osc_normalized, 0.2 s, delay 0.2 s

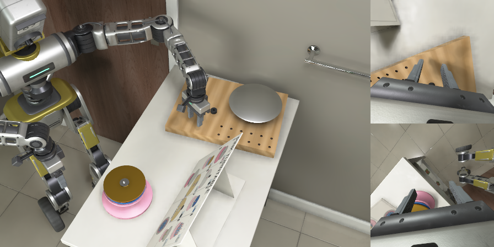R 441 -141 172, 1 1 -100, -100 0 -1, 82. L 495 400 95, 0 -1 -100, -100 3 0, 44. Base. Camera 1268 -266 1307, -50 40 -77, 63 78 -1

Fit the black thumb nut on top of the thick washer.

[0.000, 0.000, 0.000, 0.000, 0.000, 0.000, -0.49, -0.046, 0.269, -0.033, 0.000, 0.000, 0.000, 0.20, 0.000, 0.000, 0.000]
